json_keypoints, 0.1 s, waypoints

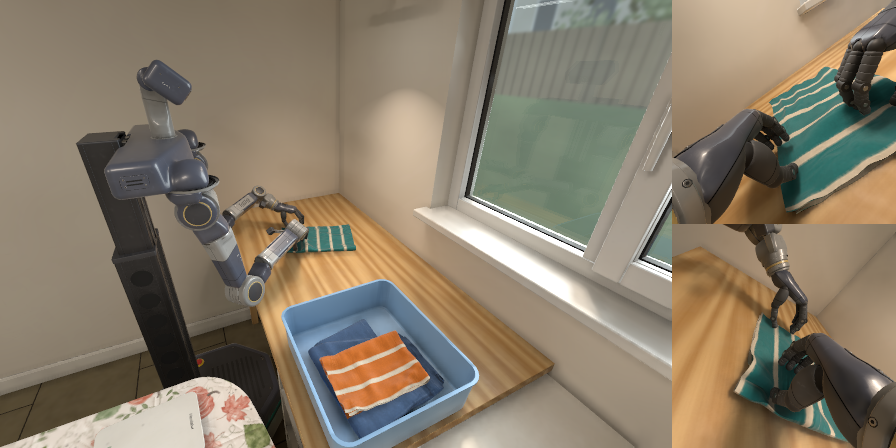R 435 130 824, 7 31 -95, 39 87 31, 37, tips 14 21 124, 21 72 125, 4 72 125, -13 72 121, -27 74 109. L 483 285 824, 23 -28 -93, -90 30 -31, 37, tips 15 -21 124, 21 -72 125, 4 -73 125, -13 -72 122, -28 -75 109. Base. Camera 101 -1023 1542, 37 81 -46, 91 -42 0
{"right": {"points": [426.5, 92.6, 937.9, 423.5, 105.1, 815.3, 445.6, 154.2, 832.9], "thumb": [14.4, 20.6, 124.4], "index": [21.4, 72.0, 125.5], "middle": [4.1, 72.3, 125.0], "ring": [-12.5, 72.0, 121.1], "little": [-27.5, 73.8, 109.1]}, "left": {"points": [455.3, 318.7, 936.2, 457.3, 293.9, 815.4, 508.5, 276.6, 833.2], "thumb": [15.3, -20.6, 124.2], "index": [21.3, -72.3, 125.0], "middle": [4.2, -72.8, 124.9], "ring": [-12.7, -72.3, 122.1], "little": [-27.8, -74.8, 108.9]}, "base": [0.0, 0.0, 0.000]}

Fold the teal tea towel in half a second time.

{"right": {"points": [421.4, 91.1, 936.0, 417.5, 103.2, 813.2, 437.3, 153.9, 831.0], "thumb": [15.3, 21.7, 124.2], "index": [20.4, 72.4, 125.5], "middle": [4.2, 73.1, 125.0], "ring": [-12.6, 73.1, 122.1], "little": [-27.5, 74.8, 109.1]}, "left": {"points": [439.6, 320.5, 936.1, 439.7, 296.1, 814.8, 494.8, 277.9, 833.8], "thumb": [14.8, -15.5, 124.8], "index": [20.4, -72.8, 125.0], "middle": [4.2, -72.9, 124.9], "ring": [-12.4, -72.2, 122.4], "little": [-27.7, -74.8, 108.9]}}
